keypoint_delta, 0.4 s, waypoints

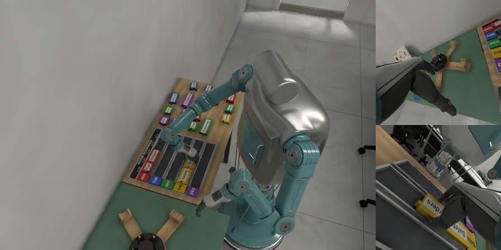R -8 1419 1000, 3 100 -1, 94 -3 -34, 28, tips 15 17 124, 15 77 125, 6 44 63. L 81 1223 615, 0 100 0, 96 0 29, 96, tips 15 12 123, 21 -106 124, 4 -106 125. Base. Camera 1450, -1 75 66, 100 2 0

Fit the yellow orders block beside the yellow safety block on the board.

R500506499515499495486500506t501512498i501488498m500500500 L500500500 B500500500
